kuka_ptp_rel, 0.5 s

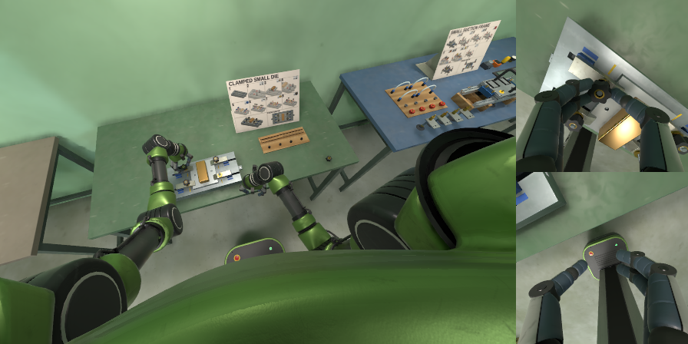R joints -16 -13 108 35 -75 118, 388 -70 111, 0 0 -100, -26 -97 0, 41, tips 0 -30 146, 12 28 146, -12 29 147. L joints 6 23 63 30 -74 110, 622 246 95, -7 12 -99, 52 -84 -14, 23, tips 0 20 144, 12 -20 146, -12 -20 146. Torso joints 833. Base. Camera 93 -15 957, 42 -11 -90, -25 -97 0

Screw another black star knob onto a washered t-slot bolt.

R: GRIP(41.2)
L: PTP_REL {A1 -1.29, A2 7.59, A3 -12.31, A4 -9.52, A5 -24.90, A6 -53.59}
L: GRIP(8.8)
